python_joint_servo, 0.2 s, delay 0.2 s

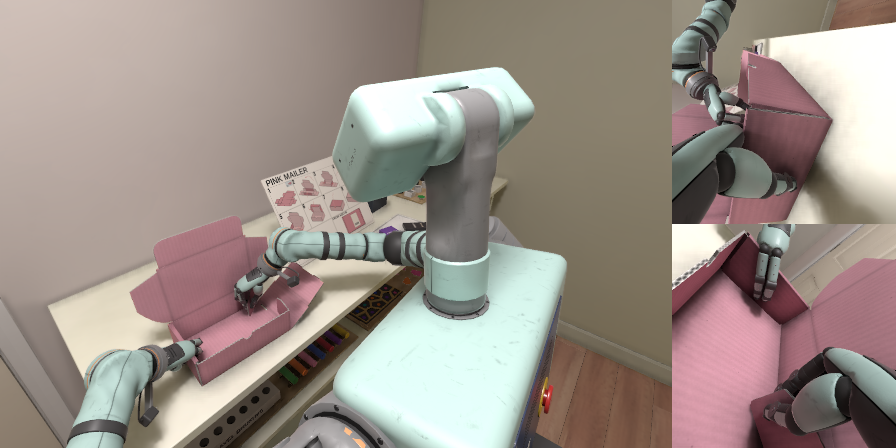R joints 55 39 -43 94 76 -69 12, 564 -76 37, 16 -1 -99, 53 84 8, 0, tips 15 35 104, 17 46 106, 3 41 103. L joints 39 43 -31 99 91 -60 -51, 545 123 22, 51 -14 -85, 5 99 -13, 8, tips 11 -43 103, 17 -62 105, 3 -64 105. Torso joints 218. Base. Camera -26 303 632, 55 -69 -47, -78 -62 0
right.servo_j([0.968, 0.686, -0.755, 1.648, 1.322, -1.199, 0.201])
right.gripper.move(0.000)
right.move_thumb(0.015, 0.035, 0.104)
right.move_index(0.017, 0.046, 0.106)
right.move_middle(0.003, 0.041, 0.103)
left.servo_j([0.687, 0.750, -0.533, 1.724, 1.581, -1.055, -0.890])
left.gripper.move(0.008)
left.move_thumb(0.011, -0.043, 0.103)
left.move_index(0.017, -0.062, 0.105)
left.move_middle(0.003, -0.064, 0.105)
torso.move(0.218)
base.move(0.000, 0.000, 0.000)

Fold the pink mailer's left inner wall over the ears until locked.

right.servo_j([0.972, 0.681, -0.757, 1.638, 1.325, -1.196, 0.193])
right.move_thumb(0.014, 0.059, 0.091)
right.move_index(0.016, 0.026, 0.097)
right.move_middle(0.004, 0.038, 0.101)
left.servo_j([0.670, 0.737, -0.533, 1.698, 1.571, -1.037, -0.945])
left.gripper.move(0.036)
left.move_thumb(0.013, -0.022, 0.102)
left.move_index(0.018, -0.074, 0.105)
left.move_middle(0.003, -0.074, 0.105)
